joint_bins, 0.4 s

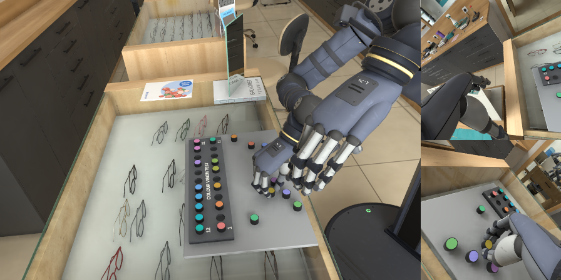R joints 40 26 -52 111 16 -92 57, 536 -98 832, 2 0 -100, 100 -5 2, 15, tips 15 31 125, 24 61 126, 6 61 126, -10 40 66, -22 39 59. L joints 93 30 -65 94 61 -97 56, 600 112 1116, 0 0 -100, -100 0 0, 96, tips 15 12 123, 21 -106 124, 4 -106 125, -13 -107 122, -28 -104 102. Torso joints 649. Base. Camera 886 356 1435, -32 -73 -61, -88 46 -9

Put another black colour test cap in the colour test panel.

138 134 142 124 142 123 119 0 129 132 128 128 126 127 128 128 128 128 128 125 129 128 125 128 128 128 128 128 128 128 255 128 128 128 128 128 128 128 128 128 128 128 128 128 128 128 128 128 128 128
